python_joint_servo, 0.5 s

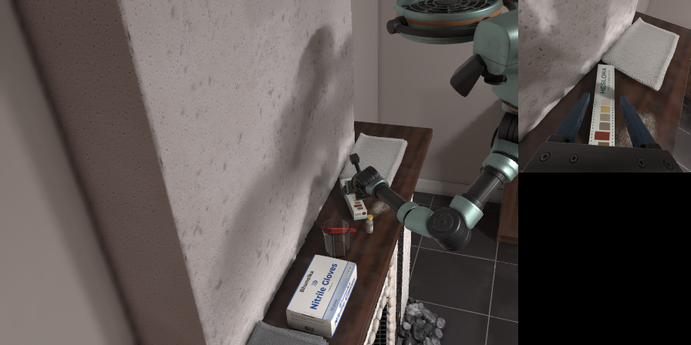R joints -20 56 99 104 105 46 27, 298 -415 52, -20 -71 -68, -96 27 0, 56. Torso joints 824. Camera 990 859 1096, -24 -80 -54, -93 36 -12
arm.servo_j([-0.343, 0.984, 1.728, 1.808, 1.841, 0.806, 0.467])
arm.gripper.move(0.056)
torso.move(0.824)

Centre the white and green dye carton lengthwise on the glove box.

arm.servo_j([-0.295, 0.935, 1.754, 1.717, 1.868, 0.749, 0.499])
